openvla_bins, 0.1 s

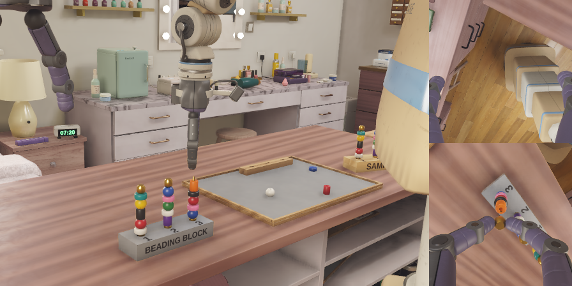R -40 30 936, -4 97 25, 2 25 -97, 11, tips 0 -14 145, 0 13 146. L -195 -33 514, -3 97 25, 36 -22 91, 126, tips 0 75 146, 0 -74 147. Base. Camera 410, 4 -97 -25

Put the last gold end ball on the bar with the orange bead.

129 129 128 128 128 128 0 128 128 128 128 128 128 128 128 128 128 128 128 255 128 128 128 128 128 128 128 128 128
